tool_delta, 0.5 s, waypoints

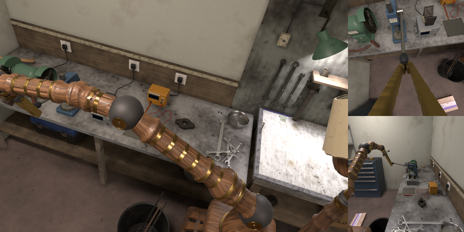R -598 968 943, 9 91 41, 96 3 -28, 0. Camera 1227, 8 69 72, 99 -12 0

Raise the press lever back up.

R598496418500500500501
